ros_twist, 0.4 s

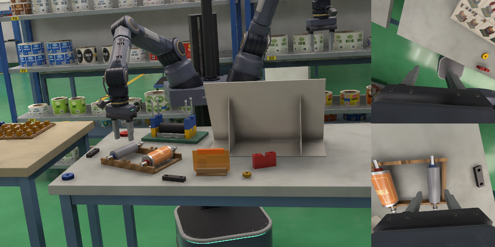R 563 -460 87, -1 1 -100, -68 -73 0, 56. L 426 373 324, 0 0 -100, 0 -100 0, 70. Base. Camera 2252 -457 565, -96 13 -26, 15 98 -8

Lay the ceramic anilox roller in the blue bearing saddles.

right_twist: {linear: {x: 0.003, y: -0.013, z: -0.007}, angular: {x: -0.01, y: -0.02, z: -0.06}}
right_gripper: {position: 0.056}
left_twist: {linear: {x: 0.000, y: 0.000, z: 0.000}, angular: {x: 0.00, y: 0.00, z: 0.00}}
left_gripper: {position: 0.070}
cmd_vel: {linear: {x: 0.000, y: 0.000}, angular: {z: 0.000}}
